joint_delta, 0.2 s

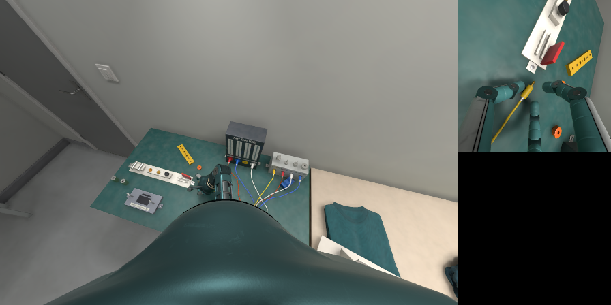R joints -1 4 88 36 -103 11, 448 129 840, 47 43 -77, 87 -38 32, 37, tips 0 -29 153, 21 12 153, -23 13 153. Torso joints 769. Base. Camera 100 -5 1651, 55 -4 -83, -7 -100 0

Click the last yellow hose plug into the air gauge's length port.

R484517532469422571498t500503500i500500500m500499500
